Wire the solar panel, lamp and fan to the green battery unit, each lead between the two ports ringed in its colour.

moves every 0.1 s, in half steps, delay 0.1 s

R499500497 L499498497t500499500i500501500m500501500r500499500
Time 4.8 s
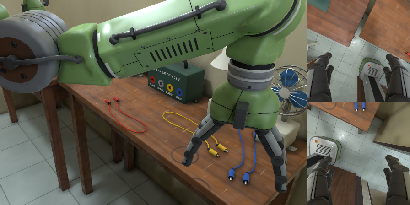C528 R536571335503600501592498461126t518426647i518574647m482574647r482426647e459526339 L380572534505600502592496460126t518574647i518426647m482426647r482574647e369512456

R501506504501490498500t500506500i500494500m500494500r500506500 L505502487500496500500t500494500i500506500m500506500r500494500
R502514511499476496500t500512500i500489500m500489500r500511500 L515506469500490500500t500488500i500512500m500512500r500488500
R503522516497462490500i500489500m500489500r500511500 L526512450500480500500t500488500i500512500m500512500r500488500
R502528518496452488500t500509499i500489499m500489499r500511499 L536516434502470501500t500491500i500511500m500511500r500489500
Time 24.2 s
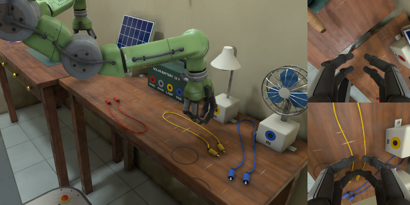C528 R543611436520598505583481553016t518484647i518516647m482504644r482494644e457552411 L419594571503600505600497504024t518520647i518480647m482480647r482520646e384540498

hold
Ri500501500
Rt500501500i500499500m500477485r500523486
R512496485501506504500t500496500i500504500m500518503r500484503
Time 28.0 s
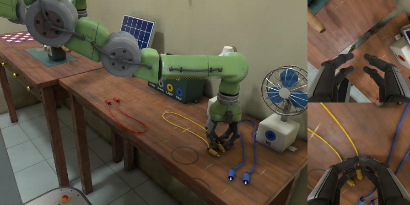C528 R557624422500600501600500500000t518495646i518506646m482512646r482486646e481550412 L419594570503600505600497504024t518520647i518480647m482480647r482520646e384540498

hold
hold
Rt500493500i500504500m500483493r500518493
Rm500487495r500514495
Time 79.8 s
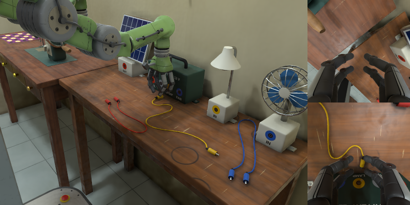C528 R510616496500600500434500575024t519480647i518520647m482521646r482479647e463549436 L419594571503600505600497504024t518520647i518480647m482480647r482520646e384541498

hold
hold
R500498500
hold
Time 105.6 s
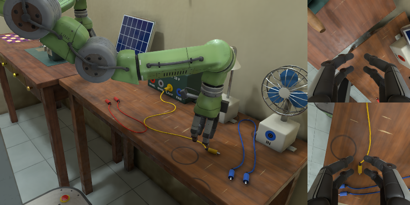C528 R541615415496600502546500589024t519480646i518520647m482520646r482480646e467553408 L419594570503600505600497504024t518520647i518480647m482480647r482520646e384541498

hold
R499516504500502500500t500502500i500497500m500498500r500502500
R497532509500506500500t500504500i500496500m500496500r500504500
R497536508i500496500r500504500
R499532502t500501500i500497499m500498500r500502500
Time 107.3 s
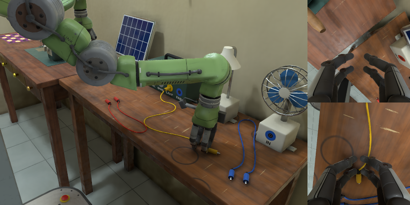C528 R541624417497600501549500587004t519490647i518510647m482511647r482489647e467555409 L419594570503600505600497504024t518520647i518480647m482480647r482520646e384541498

Rt500505500i500495500m500495500r500501500
Rt500505500i500495500m500494499r500500499
Rt500505500i500494500m500493499r500500499
R497506497t500506499i500493499m500493499
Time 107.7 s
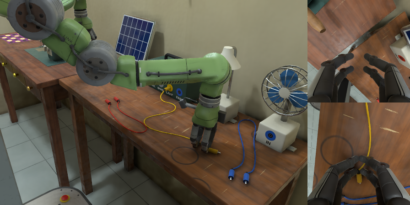C528 R541624417497600502549500587000t519495647i518507648m482509647r482488647e467555409 L419594570503600505600497504024t518520647i518480647m482480647r482520646e384541498

hold
Rt500506497i500492496m500494497r500506498
Rt500510496i500486494m500489495r500512496
Rt500513494i500482491m500485493r500517493
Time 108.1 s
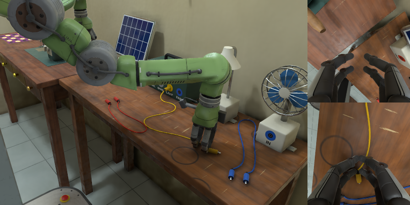C528 R541624417497600502548500587000t519495648i518507649m482507647r482487647e467555409 L419594571503600505600497504024t518520647i518480647m482480647r482520646e384541498

Rm500485493
Rt500512494i500481491
hold
hold
hold
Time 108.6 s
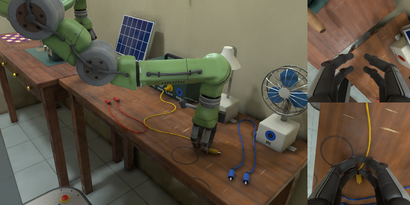C528 R541624417497600502549500587000t519496648i518507648m482507647r482489647e467555409 L419594570503600505600497504024t518520647i518480647m482480647r482520646e384541498

R497500497
R497494497
R498486499
R498476499501498498500
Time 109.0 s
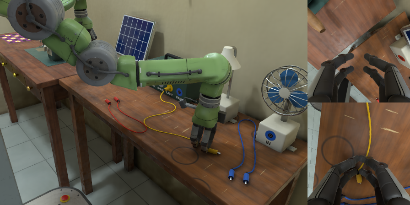C528 R541623417496600502549500587000t519496648i518507648m482507647r482489647e467555409 L419594570503600505600497504024t518520647i518480647m482480647r482520646e384541498

R496466505499490491500
R493458514496478482500
R491456533496458475500
R490462552497438473500
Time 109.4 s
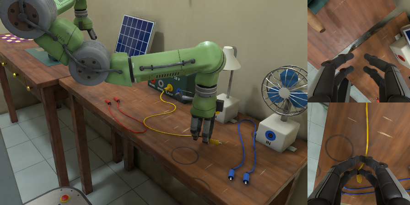C528 R541615420509600500532497595000t519496648i518507648m482507647r482489647e459555409 L419594570503600505600497504024t518520647i518480647m482480647r482520646e384541498

R492474565496428482500
R496486571493424491500
R500500572482426498500
R505508570469434498500
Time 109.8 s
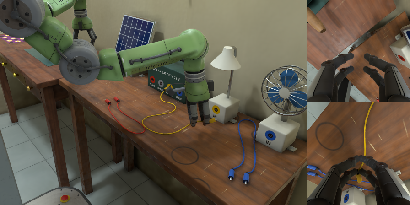C528 R540611436517599500476504597000t519496648i518507648m482507647r482489647e456555412 L419594570503600505600497504024t518520647i518480647m482480647r482520646e384541498

R508512562453446496500
R509514552441458492500
R510512537448472490500
R509510522460484492500
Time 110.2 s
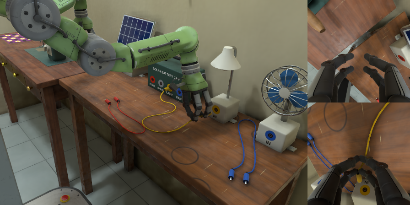C528 R543614447526592469448540575000t519496648i518507648m482507647r482489647e463553422 L419594571503600505600497504024t518520647i518480647m482480647r482520646e384541498

R506506508479494495500
hold
hold
hold
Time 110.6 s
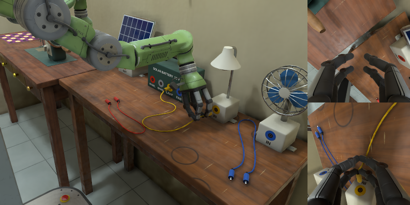C528 R544615448529587461447548569000t519496648i518507648m482507647r482489647e465552425 L419594571503600505600497504024t518520647i518480647m482480647r482520646e384541498

hold
R498498499
hold
hold
hold
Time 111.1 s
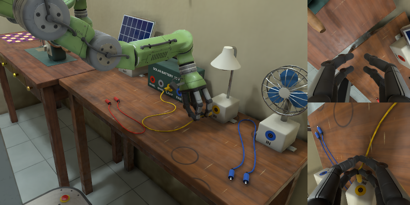C528 R544615448529588461447548570000t519496648i518507648m482507647r482489647e465552425 L419594570503600505600497504024t518520647i518480647m482480647r482520646e384541498

hold
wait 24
R506500506507500492500
R512502515514500486500
R512500515
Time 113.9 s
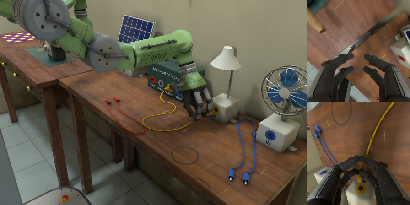C528 R545615449533588465449548572000t519496648i518507648m482507647r482489647e463554424 L419594570503600505600497504024t518520647i518480647m482480647r482520646e384541498

R511500510503500497500
R512498508
R510498508
R506500506
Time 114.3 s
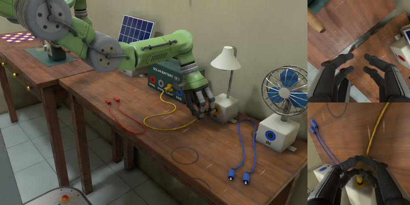C528 R548615452534588467450547573000t519496648i518507648m482507647r482489647e465553425 L419594570503600505600497504024t518520647i518480647m482480647r482520646e384541498

R505498504
hold
R502498501
hold
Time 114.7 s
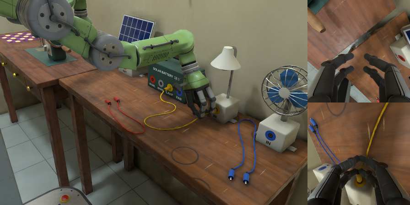C528 R548616452534588466450547573000t519496648i518507648m482507647r482489647e466553426 L419594570503600505600497504024t518520647i518480647m482480647r482520646e384541498

hold
hold
R504496501
R505496504
R508496507
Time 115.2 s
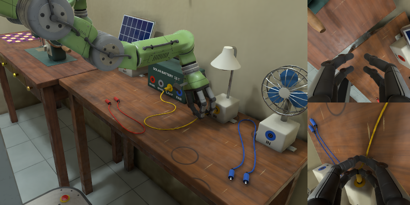C528 R549616452534588466450547573000t519496648i518507648m482507647r482489647e466553426 L419594570503600505600497504024t518520647i518480647m482480647r482520646e384541498

R511494510
R512494508
R507496505
hold
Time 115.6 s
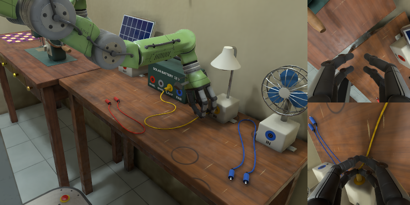C528 R550616453534588466450547573000t519496648i518507648m482506647r482489647e468552428 L419594570503600505600497504024t518520647i518480647m482480647r482520646e384541498

hold
hold
R499496497
R494496494
R494498494t500511494i500482491m500486493r500514494
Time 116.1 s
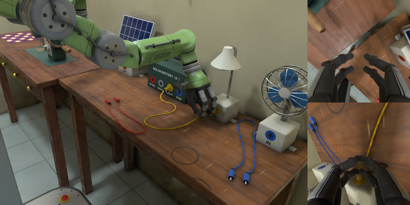C528 R549615453534588467450547573000t519496648i518507648m482506647r482490647e467552427 L419594570503600505600497504024t518520647i518480647m482480647r482520646e384541498

Rt500508496i500487494m500491496r500509496
hold
hold
hold
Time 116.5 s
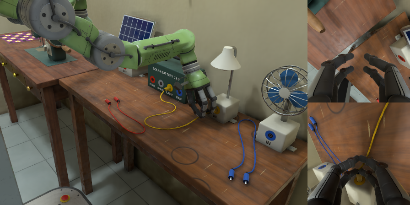C528 R549615453535588467450547573000t519496648i518507648m482507647r482490647e467553427 L419594571503600505600497504024t518520647i518480647m482480647r482520646e384541498

hold
hold
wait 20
R496500499r500509497
R500500500t500502497i500493496m500496497r500504498
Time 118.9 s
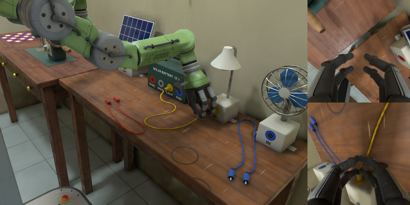C528 R549615453535588467450547573000t519496648i518507648m482507647r482490646e467553427 L419594570503600505600497504024t518520647i518480647m482480647r482520646e384541498

Rt500491499i500505498m500506499r500496500
R499496497t500485499i500513499m500513500r500490500
R490484492509504499500t500486500i500514500m500514500r500489501
R484470484522510499500
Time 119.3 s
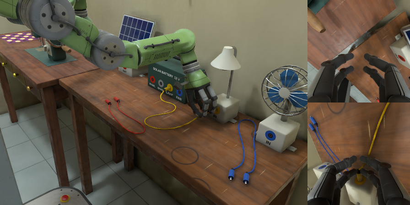C528 R549614453534588469451546574017t519483647i518516647m482516647r482483646e466553426 L419594571503600505600497504024t518520647i518480647m482480647r482520646e384541498

R487466472539524499500t500496500m500505500r500496500
R494470458552538497500
R502476448554548496500
R510480442550552496500
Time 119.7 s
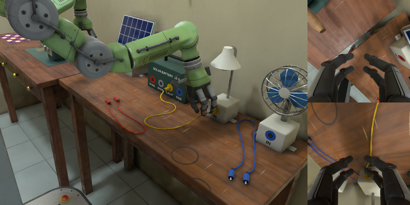C528 R547607445532595493475516595026t519479647i518521647m482521647r482479647e459555415 L419594570503600505600497504024t518520647i518480647m482480647r482520646e384541498

R516484438543558498500
R521488435536564500500
R523492434530566500500
R524494432528568499500
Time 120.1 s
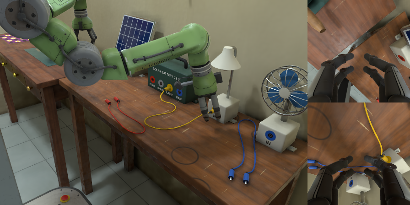C528 R552605432532594505522487597026t519479647i518521647m482521647r482479647e457557410 L419594570503600505600497504024t518520647i518480647m482480647r482520646e384541498

R525496430523568500500
R525500428520570503500
R527502429518572502500
R528506432516572503500
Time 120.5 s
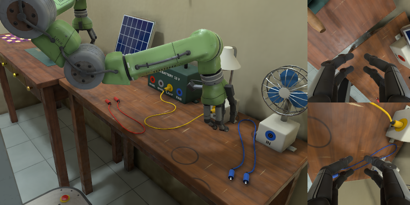C528 R558605416534594504568473569026t519479647i518521647m482521647r482479647e460558408 L419594570503600505600497504024t518520647i518480647m482480647r482520646e384541498

R529508436514570507500
R530510439516570510500
R528514440517570512500
R527518442516570516500
